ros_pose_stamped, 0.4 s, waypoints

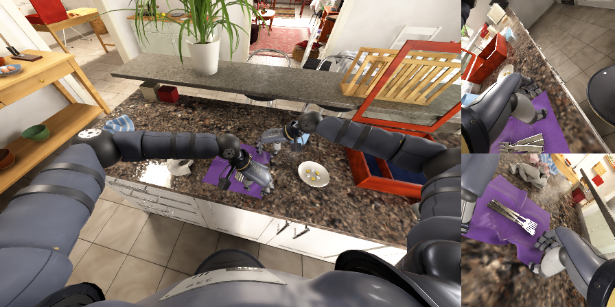R 522 -200 24, 0 1 -100, 50 87 1, 36, tips 15 21 124, 21 72 125, 4 72 125, -13 73 122, -28 75 109. L 355 -121 25, 0 -1 -100, 35 94 -1, 36, tips 15 -22 124, 21 -72 125, 4 -73 125, -13 -73 122, -27 -75 109. Base. Head -6 52. Camera 125 -8 543, 62 -6 -78, -10 -100 0
right_pose: {position: {x: 0.5217, y: -0.1998, z: 0.0241}, orientation: {x: 0.256, y: 0.967, z: 0.004, w: 0.001}}
right_gripper: {position: 0.0357}
right_thumb: {thumb_x: 0.0149, thumb_y: 0.0212, thumb_z: 0.1241}
right_index: {index_x: 0.0211, index_y: 0.0719, index_z: 0.1253}
right_middle: {middle_x: 0.0040, middle_y: 0.0720, middle_z: 0.1250}
right_ring: {ring_x: -0.0126, ring_y: 0.0729, ring_z: 0.1217}
right_little: {little_x: -0.0279, little_y: 0.0746, little_z: 0.1093}
left_pose: {position: {x: 0.3554, y: -0.1211, z: 0.0245}, orientation: {x: 0.180, y: 0.984, z: -0.004, w: 0.002}}
left_gripper: {position: 0.0358}
left_thumb: {thumb_x: 0.0147, thumb_y: -0.0216, thumb_z: 0.1244}
left_index: {index_x: 0.0208, index_y: -0.0721, index_z: 0.1253}
left_middle: {middle_x: 0.0042, middle_y: -0.0726, middle_z: 0.1250}
left_ring: {ring_x: -0.0126, ring_y: -0.0728, ring_z: 0.1215}
left_little: {little_x: -0.0275, little_y: -0.0747, little_z: 0.1091}
base: {forward: 0.0000, left: 0.0000, turn_left: 0.000}
head: {pan: -0.099, tilt: 0.902}

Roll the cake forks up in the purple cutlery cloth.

right_pose: {position: {x: 0.5223, y: -0.1957, z: 0.0145}, orientation: {x: 0.256, y: 0.967, z: 0.004, w: 0.002}}
right_gripper: {position: 0.0365}
right_thumb: {thumb_x: 0.0150, thumb_y: 0.0210, thumb_z: 0.1241}
right_index: {index_x: 0.0211, index_y: 0.0721, index_z: 0.1253}
right_middle: {middle_x: 0.0039, middle_y: 0.0719, middle_z: 0.1250}
right_ring: {ring_x: -0.0126, ring_y: 0.0735, ring_z: 0.1216}
right_little: {little_x: -0.0279, little_y: 0.0751, little_z: 0.1093}
left_pose: {position: {x: 0.3591, y: -0.1187, z: 0.0149}, orientation: {x: 0.180, y: 0.984, z: -0.004, w: -0.003}}
left_gripper: {position: 0.0359}
left_thumb: {thumb_x: 0.0148, thumb_y: -0.0214, thumb_z: 0.1243}
left_index: {index_x: 0.0208, index_y: -0.0722, index_z: 0.1253}
left_middle: {middle_x: 0.0043, middle_y: -0.0726, middle_z: 0.1250}
left_little: {little_x: -0.0274, little_y: -0.0744, little_z: 0.1090}
